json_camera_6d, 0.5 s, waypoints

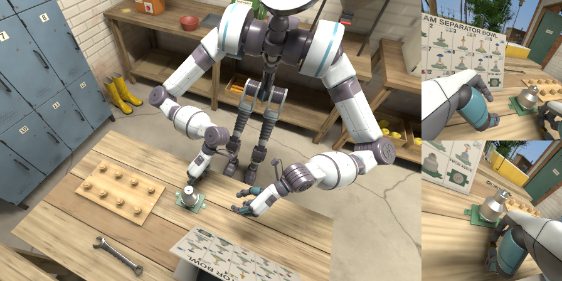R -56 184 982, -3 59 80, -78 49 -39, 5, tips 24 39 133, 27 74 135, 9 54 82. L 109 245 830, -65 19 73, 41 -72 56, 19, tips 21 -30 153, 22 -85 155, 9 -54 93. Base. Camera 899, 2 -61 -79
{"right": {"position": [-0.056, 0.184, 0.982], "rotation": [0.628, 0.637, -0.448, -0.778, 0.493, -0.390], "gripper": 0.005, "thumb": [0.024, 0.039, 0.133], "index": [0.027, 0.074, 0.135], "middle": [0.009, 0.054, 0.082]}, "left": {"position": [0.109, 0.245, 0.830], "rotation": [-0.636, -0.667, -0.390, 0.412, -0.720, 0.559], "gripper": 0.019, "thumb": [0.021, -0.030, 0.153], "index": [0.022, -0.085, 0.155], "middle": [0.009, -0.054, 0.093]}, "base": [0.000, 0.000, 0.000]}

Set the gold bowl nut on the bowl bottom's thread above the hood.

{"right": {"position": [-0.060, 0.142, 0.899], "rotation": [0.891, 0.379, -0.251, -0.454, 0.708, -0.541], "gripper": 0.000, "thumb": [0.024, 0.042, 0.132], "index": [0.028, 0.071, 0.133], "middle": [0.009, 0.055, 0.081]}, "left": {"position": [0.108, 0.245, 0.830], "rotation": [-0.636, -0.667, -0.390, 0.412, -0.720, 0.559], "gripper": 0.019, "thumb": [0.021, -0.030, 0.153], "index": [0.022, -0.085, 0.155], "middle": [0.009, -0.054, 0.093]}, "base": [0.000, 0.000, 0.000]}
